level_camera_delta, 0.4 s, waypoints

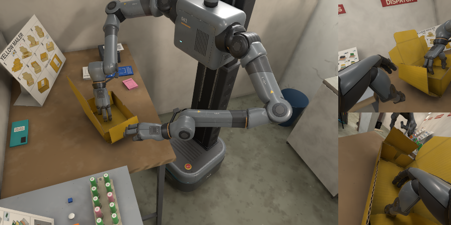R -262 925 864, 1 100 -1, 22 -1 -97, 62, tips 16 5 123, 27 84 125, 6 84 124, -13 41 66. L -95 828 662, -53 80 29, 85 47 24, 70, tips 17 -4 124, 27 -89 124, 6 -91 125, -13 -41 67. Base. Camera 1743, 4 72 69, 100 -5 0

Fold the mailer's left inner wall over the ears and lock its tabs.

R500514503499500499496t501505501i500500500m500500501r500500500 L496524497514463515496t500499500i500501500m500504500r500500500 B500500500
